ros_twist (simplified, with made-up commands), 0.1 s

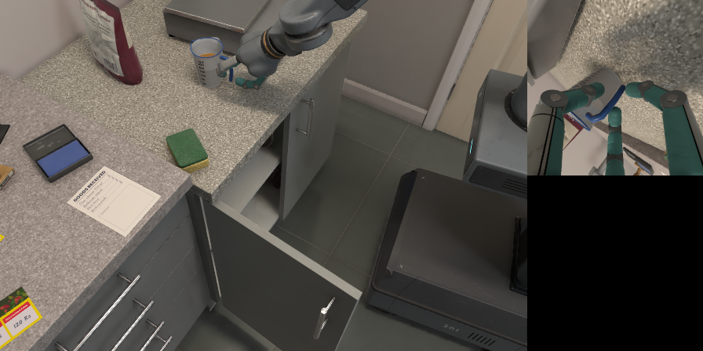R 714 175 819, 66 -12 -74, -21 92 -34, 30, tips 0 -23 147, 20 11 146, -20 11 146. Camera 358 863 1467, 23 -55 -80, -92 -38 0

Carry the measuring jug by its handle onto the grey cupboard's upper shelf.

twist: {linear: {x: 0.000, y: 0.000, z: 0.000}, angular: {x: 0.00, y: 0.00, z: 0.00}}
gripper: {position: 0.022}
thumb: {thumb_x: 0.000, thumb_y: 0.026, thumb_z: -0.001}
index: {index_x: -0.023, index_y: -0.012, index_z: -0.001}
middle: {middle_x: 0.022, middle_y: -0.011, middle_z: 0.000}
